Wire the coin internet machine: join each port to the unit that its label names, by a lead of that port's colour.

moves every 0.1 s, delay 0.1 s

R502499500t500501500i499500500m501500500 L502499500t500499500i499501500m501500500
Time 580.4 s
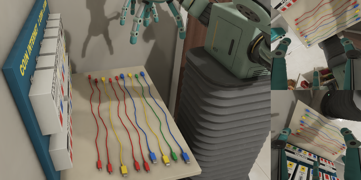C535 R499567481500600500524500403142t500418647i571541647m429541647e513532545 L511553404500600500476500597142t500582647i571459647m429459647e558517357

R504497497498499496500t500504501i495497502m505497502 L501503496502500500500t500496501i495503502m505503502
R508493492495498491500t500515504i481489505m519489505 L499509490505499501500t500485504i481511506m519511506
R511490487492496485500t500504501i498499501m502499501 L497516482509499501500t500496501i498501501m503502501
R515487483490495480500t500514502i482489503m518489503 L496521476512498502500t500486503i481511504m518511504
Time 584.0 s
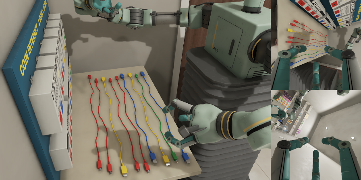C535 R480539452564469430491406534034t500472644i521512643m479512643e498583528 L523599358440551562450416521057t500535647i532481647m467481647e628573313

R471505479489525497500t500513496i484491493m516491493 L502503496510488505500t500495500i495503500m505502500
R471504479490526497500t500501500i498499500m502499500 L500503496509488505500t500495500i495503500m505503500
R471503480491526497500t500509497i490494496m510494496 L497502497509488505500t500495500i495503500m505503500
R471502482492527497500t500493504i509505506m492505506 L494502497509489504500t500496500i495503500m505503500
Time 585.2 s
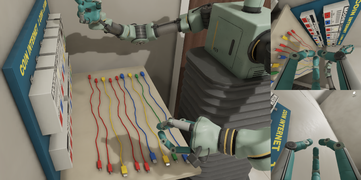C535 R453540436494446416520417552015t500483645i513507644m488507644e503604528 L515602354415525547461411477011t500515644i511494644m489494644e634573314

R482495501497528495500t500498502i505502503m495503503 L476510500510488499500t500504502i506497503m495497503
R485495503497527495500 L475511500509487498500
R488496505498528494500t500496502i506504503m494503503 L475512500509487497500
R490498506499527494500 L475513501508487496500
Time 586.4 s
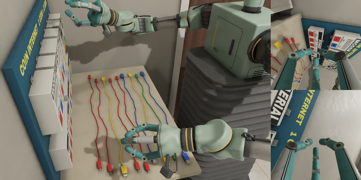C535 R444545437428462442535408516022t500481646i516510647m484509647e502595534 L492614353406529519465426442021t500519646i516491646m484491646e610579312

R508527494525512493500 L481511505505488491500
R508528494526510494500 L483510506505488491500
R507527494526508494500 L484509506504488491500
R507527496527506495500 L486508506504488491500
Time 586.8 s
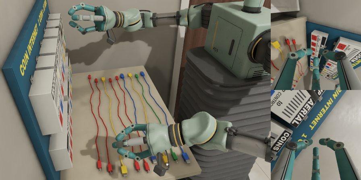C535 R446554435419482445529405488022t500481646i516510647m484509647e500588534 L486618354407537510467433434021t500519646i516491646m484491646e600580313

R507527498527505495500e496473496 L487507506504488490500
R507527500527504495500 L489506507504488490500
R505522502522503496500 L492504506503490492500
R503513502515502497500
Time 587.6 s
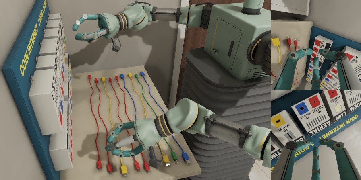C535 R448566434415507448521415452022t500481646i516510647m484509647e499577533 L481622356412548497470441425021t500519646i516491646m484491646e588579316

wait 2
L501498502
R502497502 L501497502
hold
L501497502
R502498502
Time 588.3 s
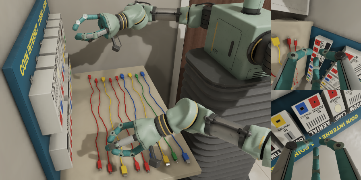C535 R448566434415508448521415452022t500481646i516510647m484509647e499576533 L481621356412548497470441425021t500519646i516491646m484491646e588579316

hold
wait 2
R502507503508501499500 L499500503501497497500
R503514504515501497500 L497501505502493494500
R504521507522502496500 L496501506502490492500
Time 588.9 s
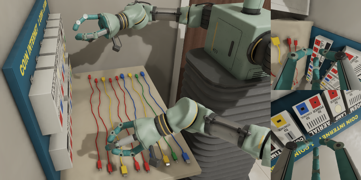C535 R448567434415509449521416450022t500481646i516510647m484509647e499576533 L481622356413549497470442424021t500519646i516491646m484491646e587579316

R504523509526502495500 L496501507502488491500
R504524512527502495500 L498501507501488491500
R505522514527501494500 L499499508501488491500
R504522516527501494500 L500498508500488491500
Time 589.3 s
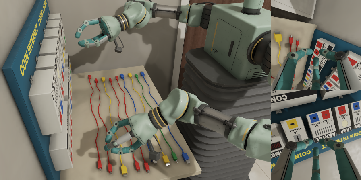C535 R449574436414526455516431430022t500481646i516510647m484509647e499571532 L479622357418557488474446420021t500519646i516491646m484491646e581577318

R504520519527501493500 L502497509500487490500
R504520522527501493500e503474500 L503495509500487491500
R505518525527501492500e503476499 L504494510499487491500
R505517527527501492500e504475501 L505492509498488491500
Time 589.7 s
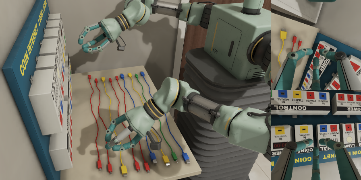C535 R450582442416542465512452413022t500481646i516510647m484509647e499564532 L480622359426564478480449416021t500519646i516491646m484491646e573574322

R506515529527501491500e504478501 L507491509498488491500
R506513531525501491500 L508490509497489492500
R507511532524501490500 L508490509497490493500
R506508531521501491500 L508490509496491494500
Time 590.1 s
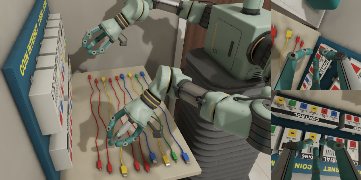C535 R451587451420557480508476403022t500481646i516510647m484509647e500557533 L482620362436570469486449415021t500519646i516491646m484491646e565570326

R506506527519501492500 L507490508497492494500
R505504519513501494500 L506492506
hold
L503497501499499499500
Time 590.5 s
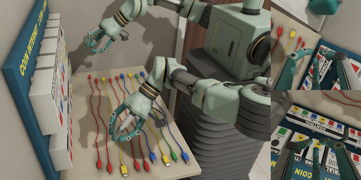C535 R453590459425566492506494400022t500481646i516510647m484509647e502552534 L483618364442572462489447416021t500519646i516491646m484491646e560565330

hold
hold
hold
B500501499
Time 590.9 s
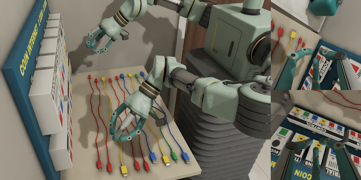C535 R453590459426567493505496400022t500481646i516510647m484509647e502551534 L484618363443572461489446416021t500519646i516491646m484491646e559564331

B504509491
B509521477
B514531466
B514531466
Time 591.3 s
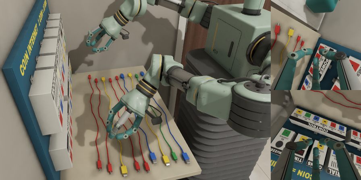C535 R452590462425567495501495400022t500481646i516510647m484509647e503551533 L480617365441572463486446417021t500519646i516491646m484491646e555564328

B509520479
hold
hold
hold
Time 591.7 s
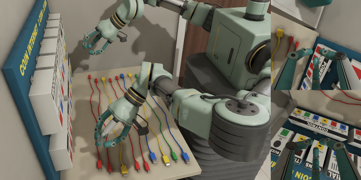C535 R450590458426567500496496400022t500481646i516510647m484509647e507551530 L473619360440573467482447417021t500519646i516491646m484491646e545564323

hold
hold
hold
hold
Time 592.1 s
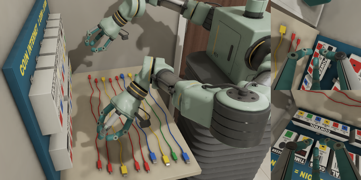C535 R451590462425567499496495400022t500481646i516510647m484509647e507551531 L473618363440572466482446418021t500519646i516491646m484491646e545564324

hold
L502497503
R502498504
hold
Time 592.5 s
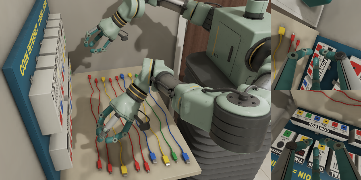C535 R451590461425567500496495400022t500481646i516510647m484509647e507551530 L473618362439572467482446418021t500519646i516491646m484491646e546564323

hold
hold
hold
R502502500e499505499 L502501501e499505501
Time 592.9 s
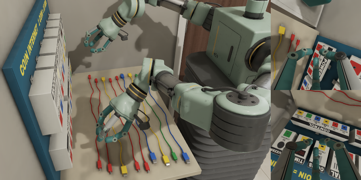C535 R451590461425567500496495400022t500481646i516510647m484509647e507551531 L473618363440572466482446418021t500519646i516491646m484491646e545564323

R502508501e499511499 L502507501e499511501
R502514501e499518499 L501514501e499517501
R501516501e499520499 L501517500e499519501
R501512500 Le499514501
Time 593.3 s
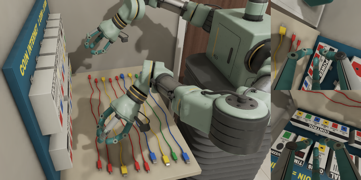C535 R451593461425567500496495400022t500481646i516510647m484509647e507553531 L473621363440572466482446418021t500519646i516491646m484491646e545566323

hold
hold
L502499501
hold
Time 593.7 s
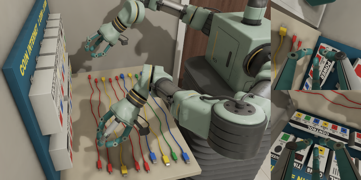C535 R451595461425567500496495400022t500481646i516510647m484509647e507556531 L473623363439572466482446418021t500519646i516491646m484491646e546569323

hold
hold
R503499501504500497500i501500500m499500500 L505499502499497498500t500501500m499499500
R506499503507501494500 L509499504498493496500
R508500506512501490500 L512499506497489494500
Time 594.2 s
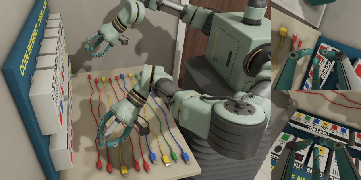C535 R451595461426567500496496400022t500481646i516510647m484509647e507556530 L473623363440572466482446418021t500519646i516491646m484491646e545569323

R508504510515501487500 L513501508496486492500
R504511518518501485500 L510504511495483491500
R499519525519501483500 L506508514495482490500
R495527533520502483500 L501512517494481490500
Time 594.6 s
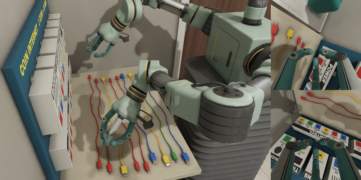C535 R453597463434574510496510401023t500481646i517510647m483509647e507552526 L477624364450575457488445417022t500520646i516491646m483490646e540564330

R492534538520502483500 L498515520494481490500
R491539541521502483500 L496517521494481490500
R490543543520502483500 L495518521495481490500
R490545543520502483500 L495520521495481489500
